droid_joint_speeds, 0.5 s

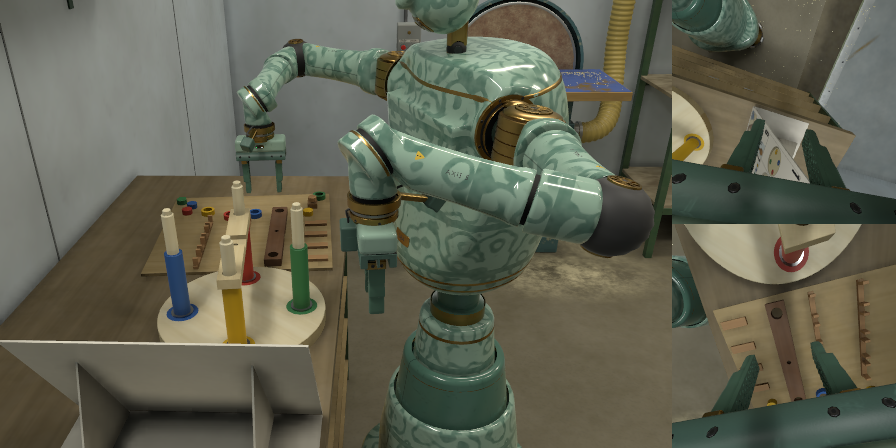R joints 99 65 -99 126 119 -101 21, 374 -277 200, 0 1 -100, 94 -33 0, 60. L joints 100 76 -83 118 142 -127 -111, 378 372 294, -1 1 -100, 31 95 1, 44. Torso joints 392. Base. Camera 674 1038 769, -30 -84 -45, -94 35 -2

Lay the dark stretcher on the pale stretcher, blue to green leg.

[-0.53, 0.28, -0.10, -0.07, -0.70, 0.52, -0.42, 0.45, 0.00, 0.00, 0.00, 0.00, 0.00, 0.00, -0.01, 0.59, 0.000, 0.000, 0.000, 0.000]
